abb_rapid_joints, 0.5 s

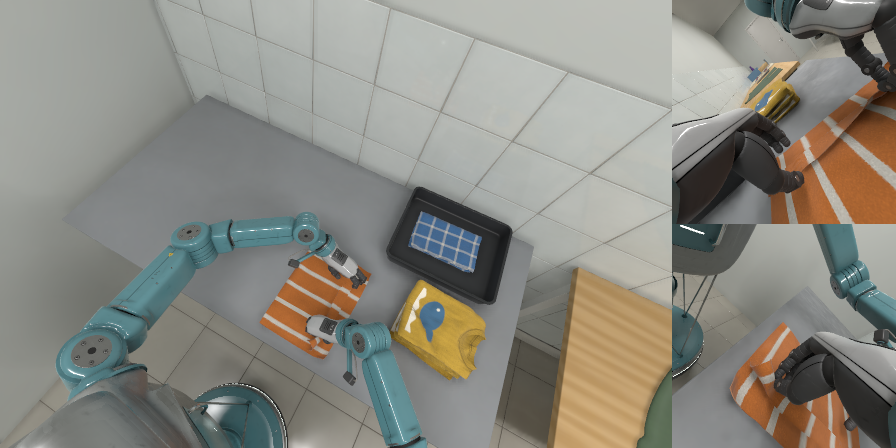R joints 95 15 -87 83 110 -63 -53, 482 53 812, -1 3 -100, -39 92 4, 0, tips 14 45 121, 21 57 124, 4 53 123. L joints 81 36 -63 77 97 -56 -40, 638 122 819, 8 -20 -98, -38 90 -21, 42, tips 15 -19 124, 21 -75 125, 4 -75 125. Torso joints 168. Base. Camera 383 -37 1692, 35 33 -88, 77 -63 7
T_ROB_R: MoveAbsJ [94.7,15.0,-86.6,83.2,109.7,-62.9,-52.6], vmax, fine, tool0;
T_ROB_R: g_MoveTo 0.0;
T_ROB_R: Set_thumb [14.4,44.8,121.3];
T_ROB_R: Set_index [20.8,57.2,124.5];
T_ROB_R: Set_middle [3.9,53.4,123.1];
T_ROB_L: MoveAbsJ [80.5,36.3,-63.2,77.4,97.4,-55.5,-39.9], vmax, fine, tool0;
T_ROB_L: g_MoveTo 41.6;
T_ROB_L: Set_thumb [15.0,-18.6,124.1];
T_ROB_L: Set_index [21.1,-75.1,125.3];
T_ROB_L: Set_middle [4.0,-75.2,124.8];
Set_torso [167.9];
Set_base [0.0,0.0,0.0];

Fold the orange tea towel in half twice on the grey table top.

T_ROB_R: MoveAbsJ [92.9,17.0,-84.4,83.0,112.0,-63.2,-55.8], vmax, fine, tool0;
T_ROB_R: g_MoveTo 0.6;
T_ROB_R: Set_thumb [16.8,53.6,117.4];
T_ROB_R: Set_index [20.2,48.6,120.9];
T_ROB_R: Set_middle [4.0,52.8,122.7];
T_ROB_L: MoveAbsJ [74.0,38.9,-57.7,80.0,103.2,-50.2,-47.1], vmax, fine, tool0;
T_ROB_L: g_MoveTo 41.8;
T_ROB_L: Set_thumb [15.1,-18.4,124.1];
T_ROB_L: Set_index [21.0,-75.2,125.3];
T_ROB_L: Set_middle [4.1,-75.2,124.8];
Set_base [0.0,-0.2,0.0];
